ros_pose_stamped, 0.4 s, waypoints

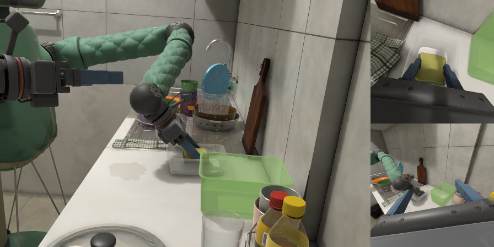R 502 -527 306, 76 64 -7, 64 -74 22, 110. L 691 -210 52, 70 7 -71, 10 -100 0, 58. Camera 663 -1114 423, -1 95 -31, 100 3 7
right_pose: {position: {x: 0.5022, y: -0.5269, z: 0.3056}, orientation: {x: -0.656, y: -0.324, z: -0.662, w: 0.162}}
right_gripper: {position: 0.1100}
left_pose: {position: {x: 0.6912, y: -0.2102, z: 0.0520}, orientation: {x: -0.923, y: -0.045, z: -0.381, w: 0.020}}
left_gripper: {position: 0.0581}

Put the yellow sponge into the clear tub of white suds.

right_pose: {position: {x: 0.5022, y: -0.5267, z: 0.3057}, orientation: {x: -0.656, y: -0.324, z: -0.662, w: 0.162}}
left_pose: {position: {x: 0.6910, y: -0.2107, z: 0.0445}, orientation: {x: -0.924, y: -0.045, z: -0.380, w: 0.020}}
left_gripper: {position: 0.0571}
